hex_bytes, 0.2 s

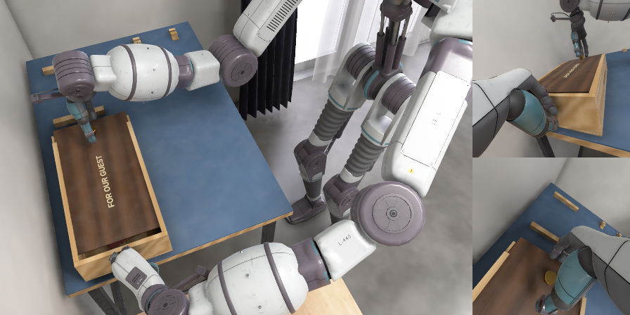R -419 920 789, 8 97 -22, -36 23 90, 90, tips 22 2 153, 30 110 155, 5 114 154. L -240 976 407, -19 87 46, 80 41 -43, 4, tips 21 -46 153, 30 -70 154, 6 -70 154. Camera 1038, 0 80 59, 100 0 0

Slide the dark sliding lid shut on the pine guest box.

7FE7A880C8008008004E18008108007F38137FD7FC7E7807800800800800800800F00800800800800800800800800800
